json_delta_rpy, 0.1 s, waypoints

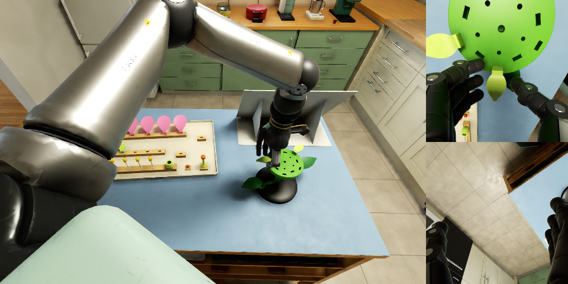R 463 -377 481, 0 0 -100, 0 100 0, 126, tips 0 -75 145, 23 74 147, 0 74 147, -23 74 147. L 567 126 176, -2 2 -100, -79 -61 0, 34, tips 0 26 145, 23 -24 147, 0 -26 147, -23 -25 146. Base. Head 34 48. Camera 121 42 716, 56 37 -74, 55 -83 0

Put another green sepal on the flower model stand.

{"right": {"position": {"x": 0.2, "y": -0.3, "z": -0.2}}, "left": {"position": {"x": -1.1, "y": 7.1, "z": 19.7}, "rotation": {"roll": -0.1, "pitch": -0.1, "yaw": 0.4}, "grip": 0.28, "thumb": {"thumb_x": 0.0, "thumb_y": -0.4, "thumb_z": -0.1}, "index": {"index_x": 0.0, "index_y": -0.3, "index_z": 0.2}, "middle": {"middle_x": 0.0, "middle_y": 0.5, "middle_z": -0.1}, "ring": {"ring_x": 0.0, "ring_y": -0.6, "ring_z": 0.5}}, "head": {"pan": 0.1, "tilt": 0.0}}
